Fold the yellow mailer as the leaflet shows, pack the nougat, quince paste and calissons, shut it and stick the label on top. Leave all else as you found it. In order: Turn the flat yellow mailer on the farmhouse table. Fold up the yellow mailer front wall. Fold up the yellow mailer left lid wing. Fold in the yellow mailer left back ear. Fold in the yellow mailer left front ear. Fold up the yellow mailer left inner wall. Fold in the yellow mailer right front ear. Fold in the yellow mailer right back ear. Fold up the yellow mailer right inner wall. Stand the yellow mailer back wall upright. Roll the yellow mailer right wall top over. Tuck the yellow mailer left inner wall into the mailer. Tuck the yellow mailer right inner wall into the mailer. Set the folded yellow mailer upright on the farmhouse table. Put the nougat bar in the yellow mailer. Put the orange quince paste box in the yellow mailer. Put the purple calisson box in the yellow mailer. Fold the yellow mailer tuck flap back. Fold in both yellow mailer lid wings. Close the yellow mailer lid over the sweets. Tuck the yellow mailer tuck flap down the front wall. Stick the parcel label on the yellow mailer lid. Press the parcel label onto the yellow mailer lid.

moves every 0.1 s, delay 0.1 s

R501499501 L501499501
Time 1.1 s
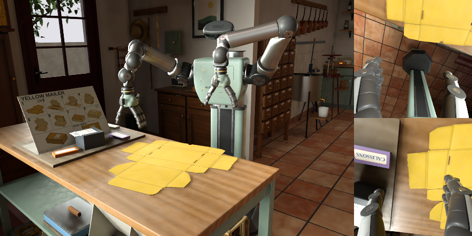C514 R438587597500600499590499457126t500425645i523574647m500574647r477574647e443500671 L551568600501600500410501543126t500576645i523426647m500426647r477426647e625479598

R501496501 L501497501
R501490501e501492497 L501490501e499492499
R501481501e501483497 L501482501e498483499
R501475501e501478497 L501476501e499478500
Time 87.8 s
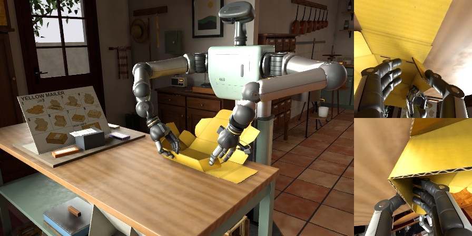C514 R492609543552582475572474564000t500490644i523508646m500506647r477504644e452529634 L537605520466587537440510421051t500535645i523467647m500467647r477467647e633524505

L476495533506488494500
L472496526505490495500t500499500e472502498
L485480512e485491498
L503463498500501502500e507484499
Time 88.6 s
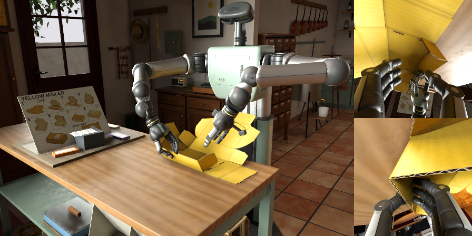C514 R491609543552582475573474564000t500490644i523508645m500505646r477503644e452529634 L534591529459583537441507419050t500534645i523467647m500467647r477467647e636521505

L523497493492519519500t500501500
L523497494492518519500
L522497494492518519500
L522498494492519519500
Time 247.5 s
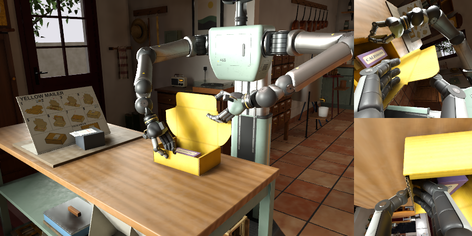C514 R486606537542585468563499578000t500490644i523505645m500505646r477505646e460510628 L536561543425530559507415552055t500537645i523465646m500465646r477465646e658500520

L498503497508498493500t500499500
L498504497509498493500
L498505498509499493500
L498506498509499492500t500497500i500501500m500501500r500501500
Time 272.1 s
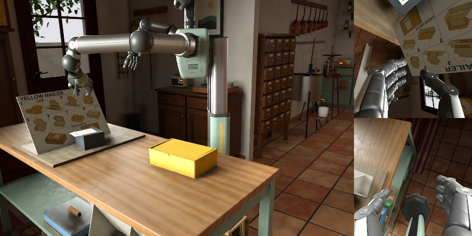C514 R411532772459591499529514595100t500440645i523558647m500558647r477558647e486469829 L378551613490564576401497490030t500525645i523477647m500477647r477477647e463492563

L506512477511479480500
L507513475511479479500
L507512475512480480500
L507512474512480479500
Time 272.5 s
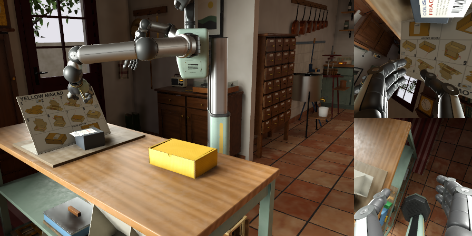C514 R411531772459591499529514595100t500440645i523558647m500558647r477558647e486469829 L380556602483556581413531461030t500525645i523477647m500477647r477477647e468499560

L508512474512480479500
L508512474512480480500
L509513473512480479500
L509512474512480479500
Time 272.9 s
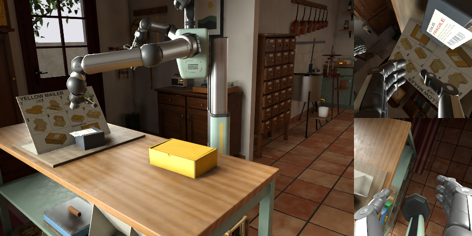C514 R411532772459591499529514595100t500440645i523558647m500558647r477558647e486469829 L383562590474548584444563446030t500525645i523477647m500477647r477477647e473506557

L510513473512480479500
L510513473513480479500
L510512472513480479500
L511512472513481480500
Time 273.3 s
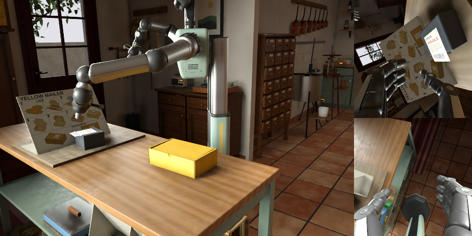C514 R411531772459591499529514595100t500440645i523558647m500558647r477558647e486469829 L386568578463544582486585449030t500525645i523477647m500477647r477477647e478511555

L511512474512482481500
L507507485508489488500
L503501496503496496500e502501499
L501499502
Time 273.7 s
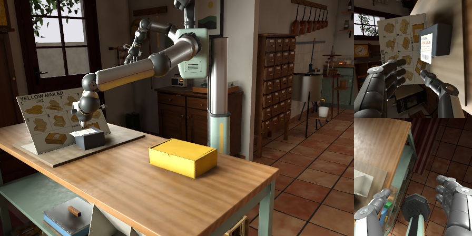C514 R411531772459591499529514595100t500440645i523558647m500558647r477558647e486469829 L389573567455542579521591464030t500525645i523477647m500477647r477477647e480515555

hold
L500501502
L497516503
L493532506499499500500
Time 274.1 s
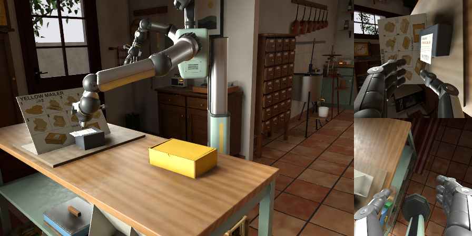C514 R411531772459591499529514595100t500440645i523558647m500558647r477558647e486469829 L389573567454542579521591464030t500525645i523477647m500477647r477477647e481515555

L491539507
L492540507500499500500
L492537507500499501500
L492534508
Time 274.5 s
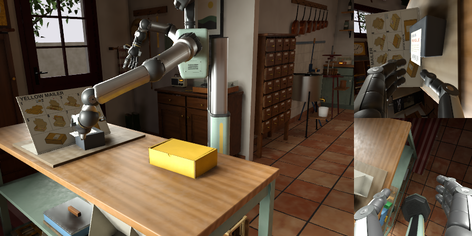C514 R411531772459591499529514595100t500440645i523558647m500558647r477558647e486469829 L385587569454542578522591464030t500525645i523477647m500477647r477477647e472522561

L492523510499499500500
L492510513
L492503514
L492500515500499500500
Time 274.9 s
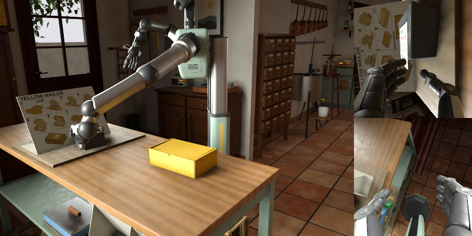C514 R411532772459591499529514595100t500440645i523558647m500558647r477558647e486469829 L381600574453542578522591464030t500525645i523477647m500477647r477477647e467528567

L491498515
L492498515
L496499510
hold
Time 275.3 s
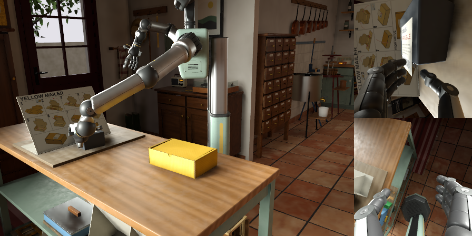C514 R411531772459591499529514595100t500440645i523558647m500558647r477558647e486469829 L377600580453542577522591464030t500525645i523477647m500477647r477477647e466529568

hold
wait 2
L501498501
L500498502
hold
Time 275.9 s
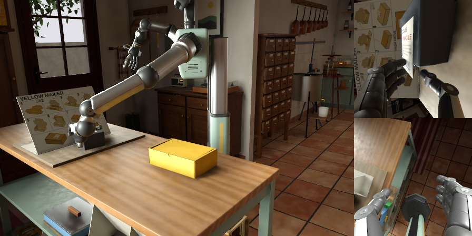C514 R411531772459591499529514595100t500440645i523558647m500558647r477558647e486469829 L377600581452542577522591464030t500525645i523477647m500477647r477477647e466529568

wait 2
Lt500496500i500504500m500503500r500504500
Lt500494500i500505500m500505500r500505500
Li500505500r500505500
Lt500494500i500505500m500505500r500506500
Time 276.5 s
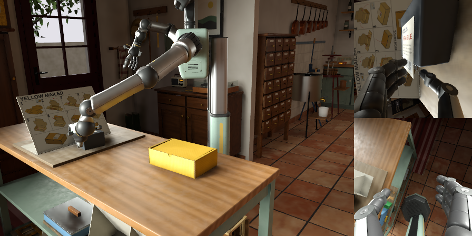C514 R411531772459591499529514595100t500440645i523558647m500558647r477558647e486469829 L376600581452542577522591464025t500522645i523480647m500479647r477479647e466529569

Lt500494500i500505500m500505500r500505500
Lt500494500i500505500m500505500r500506500
Lt500494500i500505500m500505500r500506500
Lt500494500i500505500m500505500r500506500
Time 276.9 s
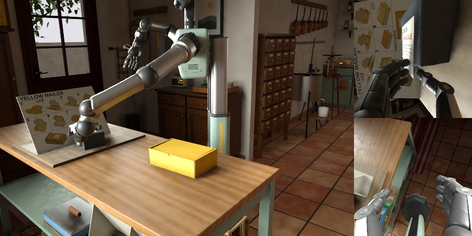C514 R411532772459591499529514595100t500440645i523558647m500558647r477558647e486469829 L376600581452542577522591464013t500516645i523485647m500485647r477485647e466529569

Lt500494500i500505500m500505500r500506500
Lt500494500i500501500m500505500r500506500
Lt500498499i500502499m500501499r500501499
Lt500497498i500503499m500502499r500501499
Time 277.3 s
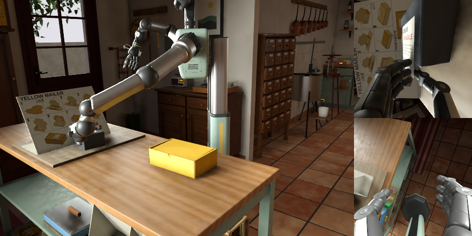C514 R411531772459591499529514595100t500440645i523558647m500558647r477558647e486469829 L376600581452542577522591464003t500509645i523488647m500489647r477492647e466529569

L502495502t500494496i500506498m500504498r500502498
L504488503t500490495i500508497m500507498r500505498
L506482504t500490495m500506497
L507479504m500507497r500504499
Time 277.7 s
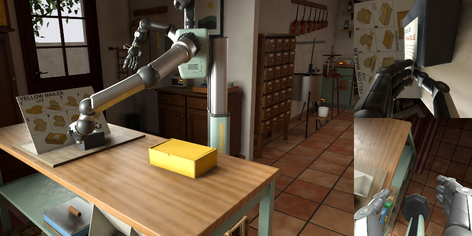C514 R411532772459591499529514595100t500440645i523558647m500558647r477558647e486469829 L376598582452542577522591464000t500506643i523492646m500490646r477495645e468529567

L510476506i500504499m500508497
L515473511i500503499m500509497
L519469514t500494497
L519467515t500495498i500501500
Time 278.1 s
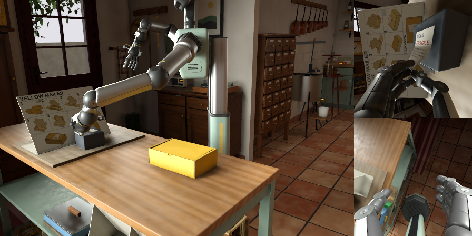C514 R411532772459591499529514595100t500440645i523558647m500558647r477558647e486469829 L380588585453543577522590464000t500504642i523495645m500490646r477498644e480529560

L519467516t500494497i500502499
L519468517
L516475514t500493497m500509497r500501500
L508488507
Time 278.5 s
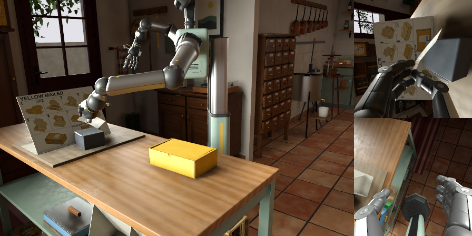C514 R411531772459591499529514595100t500440645i523558647m500558647r477558647e486469829 L388574591452543577522590463000t500504642i523495645m500490646r477499644e496528553

hold
hold
L501499500m500510496
hold
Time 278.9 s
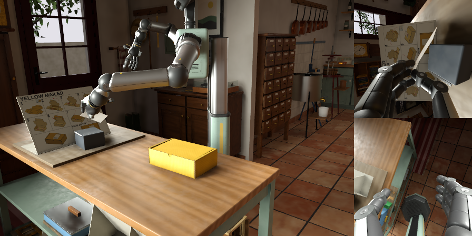C514 R411532772459591499529514595100t500440645i523558647m500558647r477558647e486469828 L390571592452542577522591464000t500504643i523495645m500490647r477499644e499527552

hold
L503499500
hold
hold
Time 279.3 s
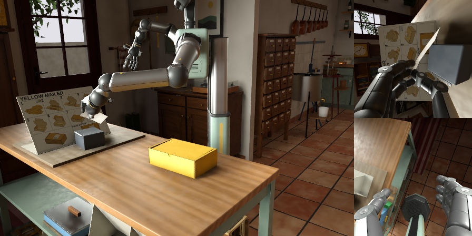C514 R411531772459591499529514595100t500440645i523558647m500558647r477558647e486469829 L390571592452542577522591464000t500504643i523495645m500490647r477499644e499527552

hold
L501499501 B499501504
B497504515
B494508531
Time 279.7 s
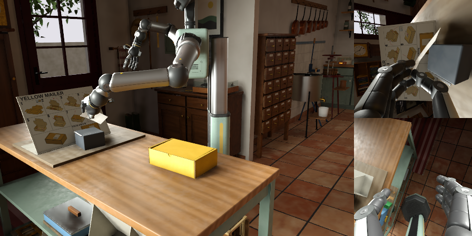C514 R411532772459591499529514595100t500440645i523558647m500558647r477558647e485469828 L390571592452542577522591464000t500504643i523495645m500490647r477499644e500527552

B490511546
B487514557
Lm500511495 B486516564
B485517569
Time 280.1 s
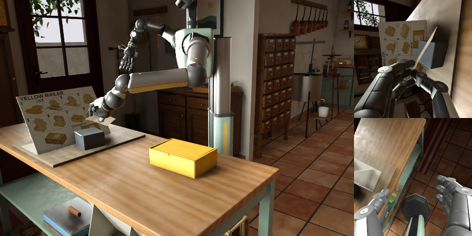C514 R405532751460591494516514598100t500440645i523558647m500558647r477558647e473469817 L408571570443543570527590467000t500504643i523495645m500490647r477499644e522526545

B485516567
B486515562
B489512551
B492509540
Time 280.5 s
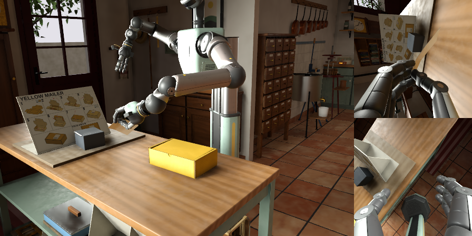C514 R404531717462591486496514599100t500440645i523558647m500558647r477558647e456469796 L443572540430542557533591473000t500504643i523495645m500490647r477499644e559526539

B495505524
B498503512
B500504512
B500508525
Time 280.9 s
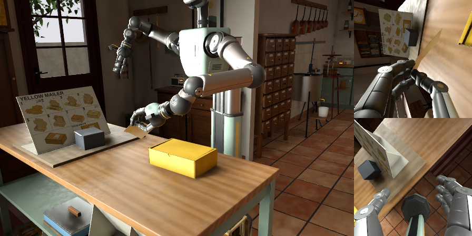C514 R404531704463591483488514598100t500440645i523558647m500558647r477558647e449469786 L459571531425542551535591476000t500504643i523495645m500490647r477499644e574527539

B498513540
B498518553
B497521562
B497522568
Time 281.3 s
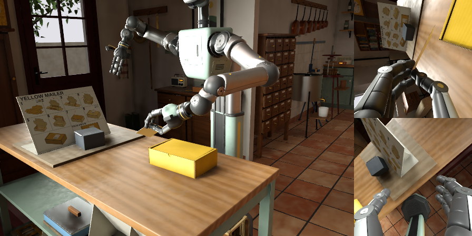C514 R405532684465591478477514596100t500440645i523558647m500558647r477558647e441469770 L478571518420543542538590480000t500504643i523495645m500490647r477499644e592527539

B497522568
B497521563
B497518555
B498513543
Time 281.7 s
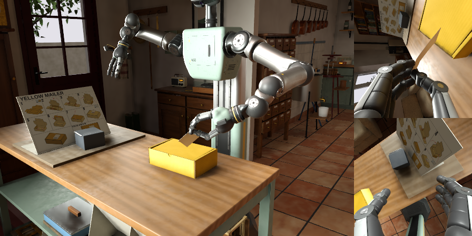C514 R413531646470591472458514590100t500440645i523558647m500558647r477558647e431469739 L519572499413542525541591488000t500504643i523495645m500490647r477499644e626526543

B499509529
Lt500494498i500502500m500511495 B500504513
hold
hold
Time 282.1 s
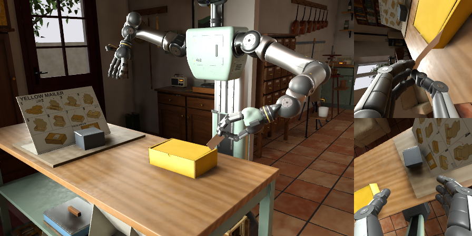C514 R420531630473591470450513585100t500440645i523558647m500558647r477558647e428469724 L538572494411542517541591492000t500504643i523495645m500490647r477499644e641527547

hold
hold
hold
R516511481501497498500t500503500i500497500m500497500r500497500 L484504515501508501500
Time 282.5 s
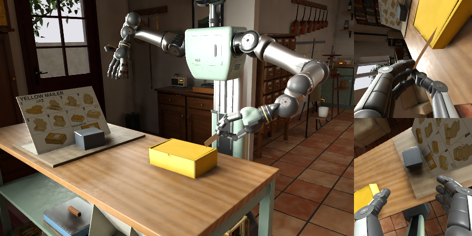C514 R419532631473591469450514585100t500440645i523558647m500558647r477558647e428469724 L537571494411542517542591492000t500504643i523495645m500490647r477499644e640527547

R530524462502495497500t500507500i500493500m500494500r500493500 L465508530502515502500
R535529454503494496500t500510500i500490500m500491500r500490500e494478442 L456511533502519501500
R537529453502493495500t500510500i500489500m500489500r500489500e497484440 L458512534500520499500
R538527456501493495500t500508500i500488500m500488500r500489500e499492442 L460509536497521496500
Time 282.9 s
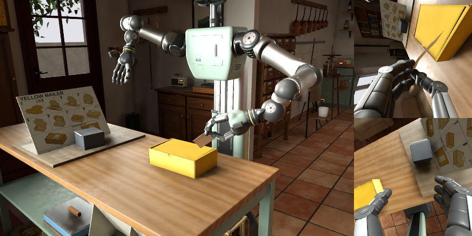C514 R429540617478593471445513583090t500445645i523552647m500553647r477552647e425462708 L526575505415540535538592487000t500504643i523495645m500490647r477499644e629530542

R540526458500493495500t500506500i500488500m500488500r500488500e501498441 L461509539495522494500e450487477
R541525459500493494500t500506500i500488500m500488500r500488500e503503443 L462509537492522491500e449477477
R540525459500492493500t500507500i500488500m500488500r500488500e505509445 L467510532490520489500e451474482
R540525459500492492500t500508500i500488500m500488500r500488500e506513448 L481506519493512493500i500503499m500512495r500501500e468483489
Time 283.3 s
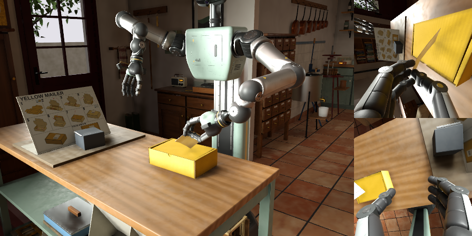C514 R446552597489595471438516577068t500453645i523539647m500539647r477539647e425460682 L509580521434550557538587468000t500504643i523495645m500490647r477499644e608526533

R542525458499492492500t500509500i500488500m500488500r500488500e508517450 L494501507497504497500
R545525459499493492500t500510500i500488500m500488500r500488500e510519453
R546524460499493491500t500511500i500488500m500488500r500488500
R546524462498493490500t500512500i500490500m500489500r500489500
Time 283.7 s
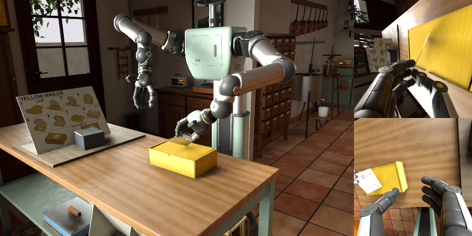C514 R463564578503596471432523570046t500462645i523525647m500525647r477525647e429466659 L504582526444557560539582458000t500504643i523496645m500490647r477500644e601522530

R545524463498493489500t500512500i500495500m500494500r500495500
R545524464498493489500t500513500i500496500m500496500r500496500
R546524465498494489500t500513500
R548524465498494488500t500505498i500495499m500496499r500495499e523530465
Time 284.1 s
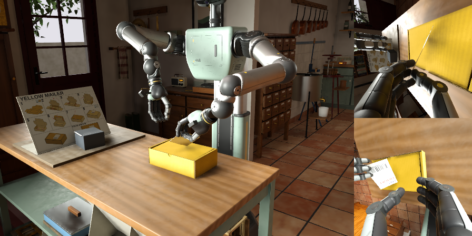C514 R483574560521593471430535562023t500475645i523516647m500516647r477516647e434478642 L504582525444557560539582458000t500504643i523496645m500490647r477500644e601522530

R544521468498494489500t500501500i500499500m500499500r500499500e524530469
R527513481499496493500t500502500e514522482
R508504495t500506498i500499499m500498499r500499499e505508494
Rt500512496i500495498m500495498r500495498
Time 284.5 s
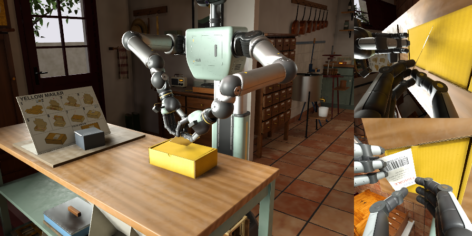C514 R501584546536589472431546556016t500480645i523513646m500514647r477513647e443490629 L505582525444557560539582458000t500504643i523496645m500490647r477500644e601521531

Rt500502500i500501500m500501500r500501500
hold
hold
R500499500
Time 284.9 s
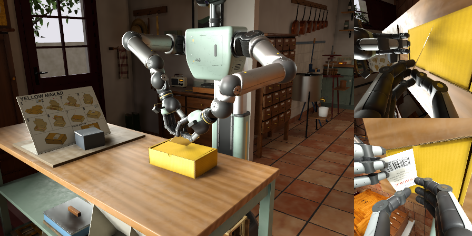C514 R501583546537588471431547555009t500486644i523513646m500513646r477513646e443490630 L504582526444557560539582458000t500504643i523496645m500490647r477500644e601521531

R499499501 L500500501
hold
R499499502
hold
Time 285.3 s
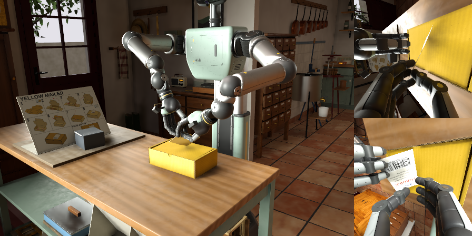C514 R500583546537588471431547555012t500484645i523514646m500514646r477514646e443490630 L504582525444557560539582458000t500504643i523496645m500490647r477500644e600521530

hold
L500509502
L499520502
L498524502
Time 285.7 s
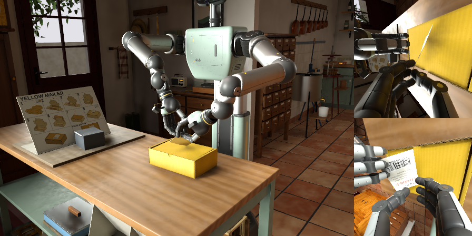C514 R500583546537588471431547555012t500484645i523514646m500514646r477514646e443490630 L504584525444557560539582458000t500504643i523496645m500490647r477500644e600522531

R502501499 L499522502
R516509488 L500519502
R530518478 L500514502
R526523482 L501508501
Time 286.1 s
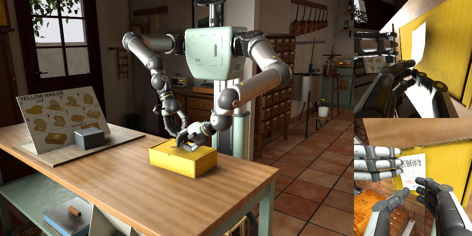C514 R503585543537588471431547555012t500484645i523514646m500514646r477514646e445491627 L504594526444557560539582458000t500504643i523496645m500490647r477500644e596526532

R513523492
R503520499
R500517502
R499516503499500500500
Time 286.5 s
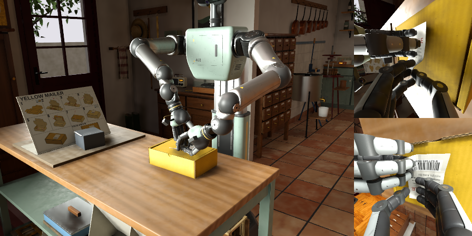C514 R510595537537589472431546555012t500484645i523514646m500514646r477514646e453499620 L504596525444557560539582458000t500504643i523496645m500490647r477500644e595526532

R500517503i500504502
R502517502i500506503m500504502r500505502
Ri500510504m500507503r500508504
Ri500512505m500510504r500511505
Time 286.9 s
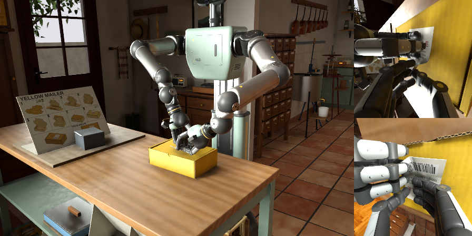C514 R509598538536588470431547555006t500484645i523507643m500508643r477507643e454501620 L504596526444558560539582458000t500505644i523496645m500491647r477500644e595526532

Ri500514506m500512505r500512506
Ri500516507m500513506r500514507 Lt500494497m500509496r500501500
Ri500517507m500514506r500516507 L499497500t500498499i500501500m500503499r500501500
R503514501i500518507m500515506r500517507 L499496501t500501500i500499500m500499500r500499500
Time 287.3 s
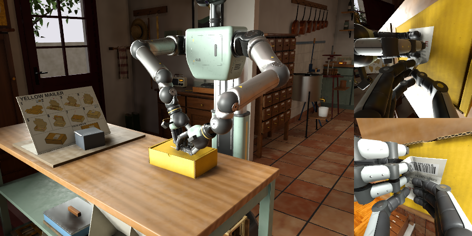C514 R509598538536588471431547555006t500484645i523507643m500508644r477508643e454501620 L504596526444558560539582458000t500505644i523496645m500491647r477500644e595526532

Ri500519506m500516506r500517507
Ri500520506r500518506 Lt500500499i500499500m500499500r500498500
Ri500520505m500517505r500519506 Li500498500m500499500r500498500
Ri500521505m500517505r500519506 Lt500501499i500496500m500497500r500496500
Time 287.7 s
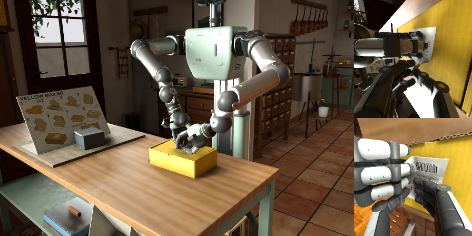C514 R510597538537588471431547555009t500484645i523510645m500511645r477510645e454500620 L504595526444557560539582458001t500509645i523495646m500490647r477500644e595526532

Rm500517505r500519506 Lt500506499i500492500m500493499r500490501
Ri500521505m500517505r500519506 Lt500511500i500489501m500491500r500486502
Ri500521505m500517505r500520506 L500500499t500513500m500493500r500487502
Ri500522505m500517505 L501500496t500512500i500494501m500497500
